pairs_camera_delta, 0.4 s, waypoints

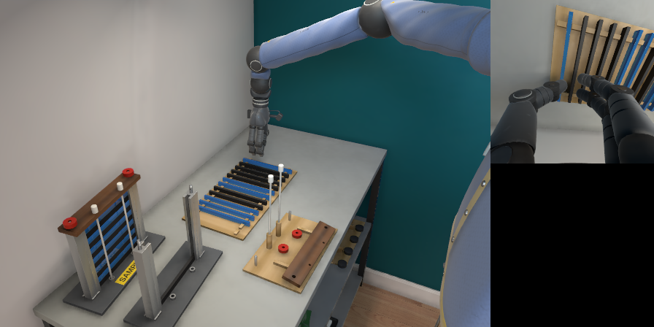R 55 -56 1651, 0 89 46, -37 42 -83, 17, tips 0 -21 176, 15 19 178, -15 19 178. Base. Camera 907, -2 -86 -52

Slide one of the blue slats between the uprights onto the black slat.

position x=+14 y=+22 z=+36 rotation rx=+0.6 ry=+5.3 rz=+3.4 grip=+1 thumb thumb_x=+0 thumb_y=+0 thumb_z=+0 index index_x=+0 index_y=+0 index_z=+0 middle middle_x=+0 middle_y=+0 middle_z=+0 | base forward=+0 left=+0 turn_left=+0.0
